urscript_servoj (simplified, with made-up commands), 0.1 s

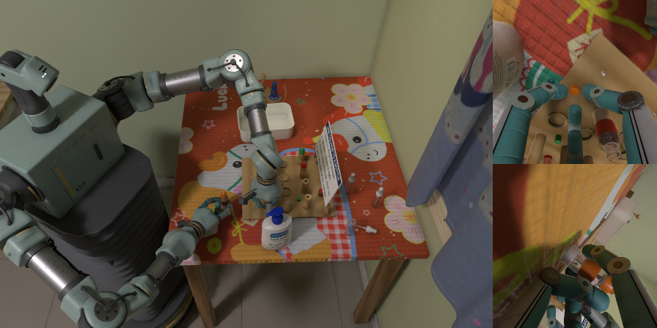R joints 72 14 -108 103 -152 10 -144, 394 203 21, 1 92 -40, 0 40 92, 29, tips 0 28 102, 19 8 152, -18 5 151. L joints 107 38 -127 94 -99 75 -145, 526 255 40, 0 0 -100, -99 -13 0, 23, tips 0 20 147, 17 -10 147, -17 -10 146. Torso joints 251. Base. Camera 836 -369 1102, -33 54 -77, 87 48 -3
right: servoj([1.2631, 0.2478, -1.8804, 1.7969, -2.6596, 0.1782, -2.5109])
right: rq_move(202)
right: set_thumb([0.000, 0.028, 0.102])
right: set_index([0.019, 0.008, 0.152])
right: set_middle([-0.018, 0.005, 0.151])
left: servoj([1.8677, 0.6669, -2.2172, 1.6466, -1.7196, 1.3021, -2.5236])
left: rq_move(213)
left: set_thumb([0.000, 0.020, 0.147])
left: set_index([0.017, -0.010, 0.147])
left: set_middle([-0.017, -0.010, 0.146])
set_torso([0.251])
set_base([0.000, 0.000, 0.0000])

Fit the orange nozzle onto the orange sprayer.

right: servoj([1.2630, 0.2449, -1.8844, 1.7938, -2.6577, 0.1787, -2.5102])
right: rq_move(229)
right: set_index([0.000, 0.001, 0.144])
right: set_middle([-0.001, 0.002, 0.144])
left: servoj([1.8336, 0.6606, -2.2198, 1.6394, -1.7361, 1.2739, -2.5064])
left: set_thumb([0.000, 0.019, 0.146])
left: set_index([0.017, -0.010, 0.146])
left: set_middle([-0.017, -0.009, 0.147])
set_base([0.000, 0.000, 0.0002])
